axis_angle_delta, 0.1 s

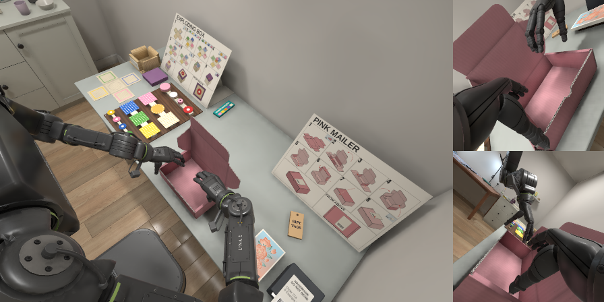R 416 -100 129, 2 46 -89, 5 89 46, 74, tips 13 -4 105, 18 83 106, 4 82 106, -11 83 102, -23 82 89. L 383 56 104, 8 -3 -100, -92 38 -9, 81, tips 13 11 103, 18 -89 104, 3 -90 105, -10 -90 102, -23 -88 86. Base. Camera 218 -381 858, 41 39 -82, 74 -67 5

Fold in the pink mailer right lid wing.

right position: 0.5 -6.1 0.1; rotation: 0.89 -0.09 -0.44 10.5; gripper: 7.4; thumb: 0.0 0.0 0.0; index: 0.0 0.0 0.0; middle: 0.0 0.0 0.0; ring: 0.0 0.0 0.0; little: 0.0 0.1 -0.1
left position: 1.7 -1.6 -1.1; rotation: 0.05 0.13 -0.99 12.1; thumb: 0.0 0.0 0.0; index: 0.0 -0.1 0.0; middle: 0.0 0.0 0.0; ring: 0.0 0.0 0.0; little: 0.0 0.0 0.0
base: 0.0 0.0 0.0
